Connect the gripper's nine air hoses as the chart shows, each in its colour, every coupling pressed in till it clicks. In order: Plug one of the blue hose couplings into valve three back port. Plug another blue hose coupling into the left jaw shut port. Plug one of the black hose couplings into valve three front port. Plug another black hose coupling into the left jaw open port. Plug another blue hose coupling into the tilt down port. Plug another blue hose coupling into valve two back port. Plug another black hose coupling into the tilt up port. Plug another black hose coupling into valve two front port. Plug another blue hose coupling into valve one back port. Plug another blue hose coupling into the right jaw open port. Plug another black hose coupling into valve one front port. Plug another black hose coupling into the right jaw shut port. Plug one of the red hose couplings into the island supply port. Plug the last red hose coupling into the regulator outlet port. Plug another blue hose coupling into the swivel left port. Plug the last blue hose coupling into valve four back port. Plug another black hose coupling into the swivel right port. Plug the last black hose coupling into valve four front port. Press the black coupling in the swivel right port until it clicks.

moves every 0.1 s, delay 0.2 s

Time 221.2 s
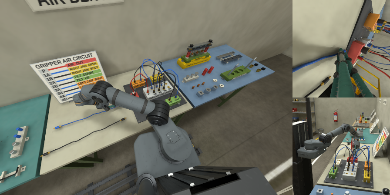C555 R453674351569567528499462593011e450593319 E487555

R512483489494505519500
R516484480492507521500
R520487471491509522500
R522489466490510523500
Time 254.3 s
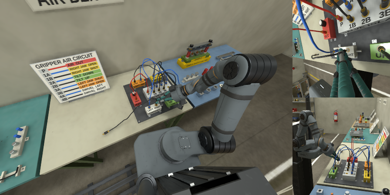C555 R523651343431572511549535580012e575549303 E487555

R500505500
R500506500
R500507500
R500507500
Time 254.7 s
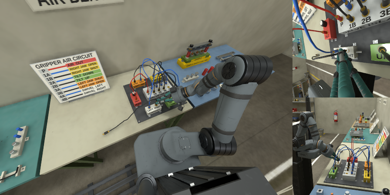C555 R523653343428568512547536581012e576551305 E487555

R500509499
R500510500
hold
hold
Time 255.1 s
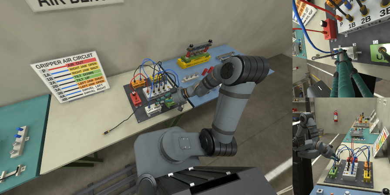C555 R523654343427567513547536581012e577553308 E487555

R499500500
R499492500
R498491500
R500495499
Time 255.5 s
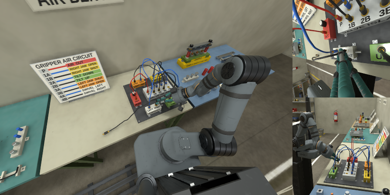C555 R524653343428568512547536581012e577552306 E487555

hold
hold
hold
hold
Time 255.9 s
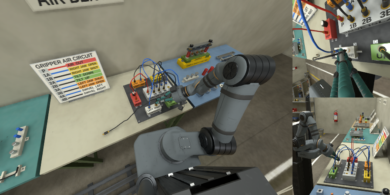C555 R523652343428569512547535581012e576550304 E487555

hold
hold
hold
R500501501498500498500
R500502502496500496500
